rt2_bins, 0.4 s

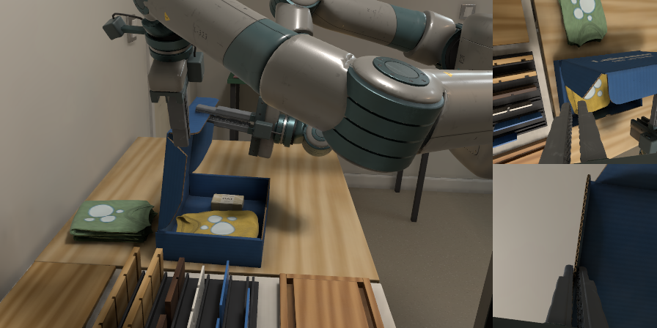R 681 -8 274, 98 -11 14, 14 1 -99, 7. L 684 210 294, 0 -39 -92, -1 -92 39, 10. Base. Camera 539 981 557, 4 -93 -37, -100 -5 3

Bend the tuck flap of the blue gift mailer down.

0 127 128 129 127 137 130 222 128 128 128 128 128 128 235 128 128 128
